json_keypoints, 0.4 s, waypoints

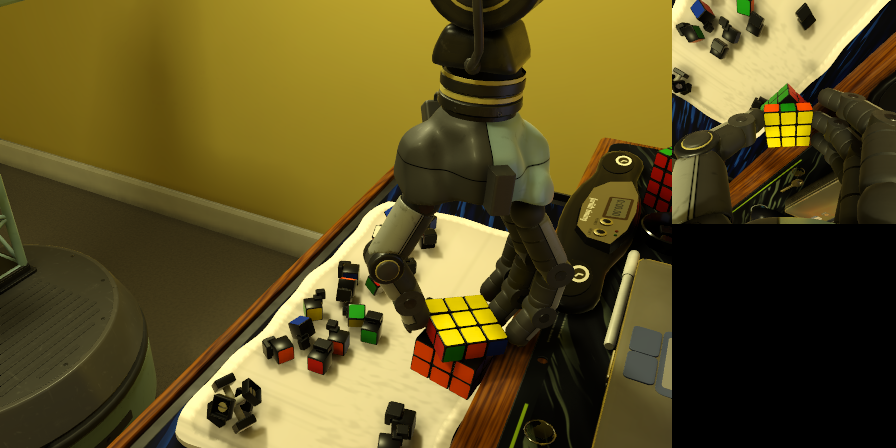R 958 -96 123, 1 -6 -100, 80 60 -3, 51, tips 0 -33 175, 30 47 178, 0 41 180, -30 47 178. Camera 1084 -537 487, -40 74 -53, 88 48 0
{"arm": {"points": [957.2, -88.9, 242.8, 929.8, -117.1, 124.1, 986.1, -74.7, 122.0], "thumb": [0.0, -33.0, 175.5], "index": [30.3, 46.6, 178.0], "middle": [0.0, 40.9, 180.4], "ring": [-30.3, 47.3, 178.4]}}

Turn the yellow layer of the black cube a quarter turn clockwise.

{"arm": {"points": [960.1, -86.7, 243.0, 934.9, -106.4, 124.0, 985.4, -82.1, 122.4], "thumb": [0.0, -16.7, 170.8], "middle": [0.0, 17.2, 175.4], "ring": [-30.3, 46.9, 178.4]}}
